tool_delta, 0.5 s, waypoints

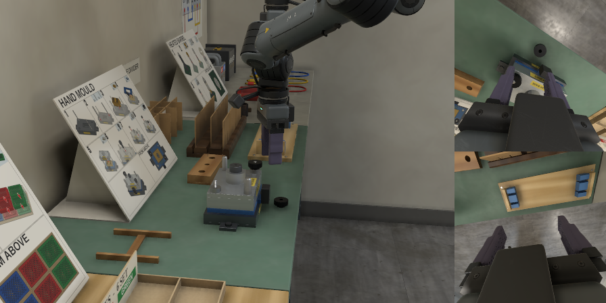R 139 252 1670, 0 100 0, 14 0 99, 94. L 102 417 1256, 1 100 0, 18 0 -98, 54. Base. Camera 536, 0 31 95, 100 -1 0

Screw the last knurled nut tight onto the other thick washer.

R500500500 L521522572500500519500 B500500500
